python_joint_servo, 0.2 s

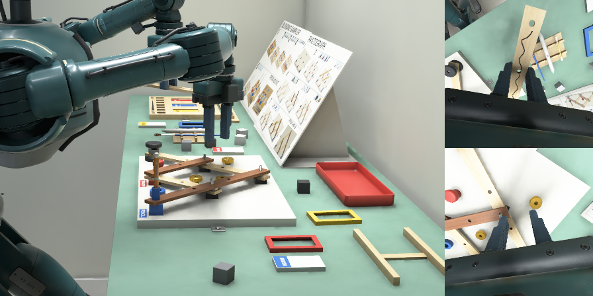R joints 102 -13 -93 69 -77 89 -49, 408 150 73, -1 0 -100, 77 64 -1, 36. L joints 147 91 -121 120 103 -113 -8, 310 412 140, 0 0 -100, 64 77 0, 25. Torso joints 243. Base. Camera 260 -1401 442, 10 96 -25, 100 -10 2
right.servo_j([1.777, -0.219, -1.626, 1.197, -1.340, 1.558, -0.861])
right.gripper.move(0.036)
left.servo_j([2.557, 1.584, -2.103, 2.087, 1.794, -1.968, -0.137])
left.gripper.move(0.025)
torso.move(0.243)
base.move(0.000, 0.000, 0.000)

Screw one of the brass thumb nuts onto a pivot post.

right.servo_j([1.755, -0.294, -1.614, 1.035, -1.370, 1.576, -1.270])
left.gripper.move(0.019)
